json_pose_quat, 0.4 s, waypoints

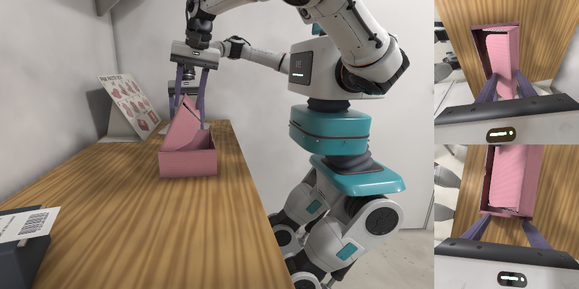R 513 -54 87, -2 30 -95, 100 8 0, 91. L 498 73 189, 22 -24 -95, 97 13 19, 52. Base. Camera 422 812 290, -2 -95 -30, -100 2 -1
{"right": {"position": [0.513, -0.054, 0.087], "rotation": [0.113, -0.671, -0.725, -0.106], "gripper": 0.091}, "left": {"position": [0.498, 0.073, 0.189], "rotation": [0.163, 0.659, 0.734, -0.014], "gripper": 0.052}, "base": [0.000, 0.000, 0.000]}

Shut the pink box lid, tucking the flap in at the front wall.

{"right": {"position": [0.510, -0.054, 0.078], "rotation": [0.110, -0.671, -0.726, -0.100]}, "left": {"position": [0.468, 0.073, 0.144], "rotation": [0.249, 0.631, 0.730, 0.086]}}
